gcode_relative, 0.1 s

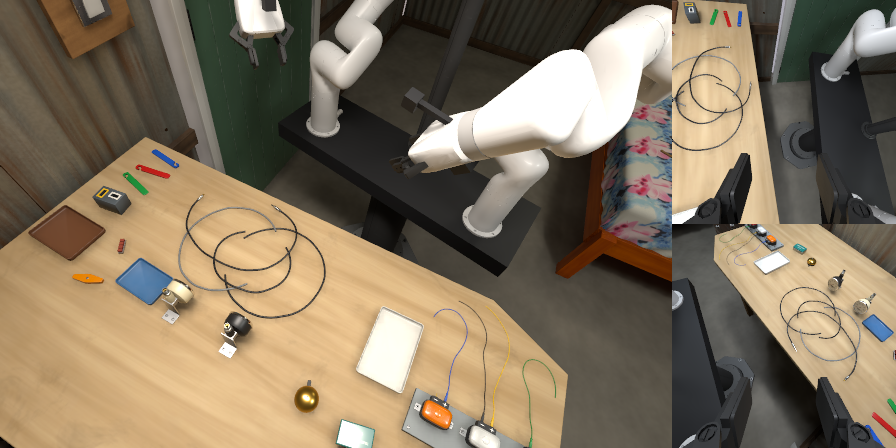R 359 -282 1154, 34 60 -72, 90 -44 6, 60. L 415 149 1170, -14 -63 -76, -98 0 19, 60. Camera 923 318 1637, -49 -30 -82, -62 78 9

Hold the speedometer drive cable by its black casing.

T1 G91 G1 X21.0 Y4.6 Z-10.6 A-0.6 B0.4 C0.7 S60.0
T2 G91 G1 X5.9 Y-15.0 Z-12.2 A0.1 B-0.5 C-0.2 S60.0
